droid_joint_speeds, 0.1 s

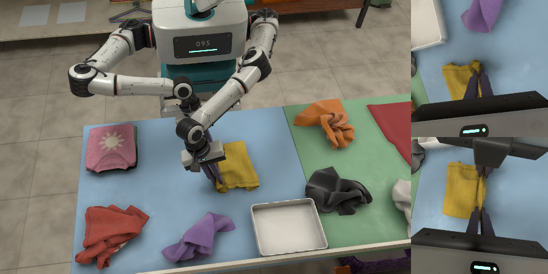R joints 102 31 -100 120 -104 64 -83, 442 -12 22, 35 30 -89, 1 -95 -31, 7. L joints 104 -16 -117 42 -73 92 -128, 561 -6 19, 11 30 -95, 0 -95 -31, 8. Torso joints 210. Base. Camera 1194 -113 1115, -60 7 -80, 12 99 -1

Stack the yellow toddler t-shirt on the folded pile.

[0.00, 0.00, 0.00, 0.01, 0.00, 0.00, 0.01, 0.97, 0.01, 0.01, 0.00, 0.02, 0.00, 0.00, 0.01, 0.96, -0.001, 0.000, 0.000, 0.00]
